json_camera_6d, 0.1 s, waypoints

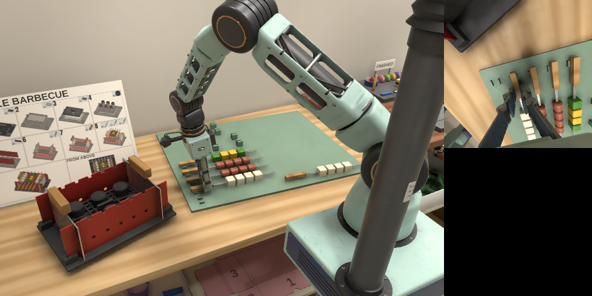R -48 102 1162, 15 81 57, -35 -49 80, 13. Base. Camera 1575, 1 -85 -53
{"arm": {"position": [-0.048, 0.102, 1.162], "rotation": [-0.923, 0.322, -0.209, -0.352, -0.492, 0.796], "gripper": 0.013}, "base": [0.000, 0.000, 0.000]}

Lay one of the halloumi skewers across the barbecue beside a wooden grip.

{"arm": {"position": [-0.048, 0.075, 1.146], "rotation": [-0.920, 0.326, -0.216, -0.360, -0.492, 0.793], "gripper": 0.000}, "base": [0.000, 0.000, 0.000]}
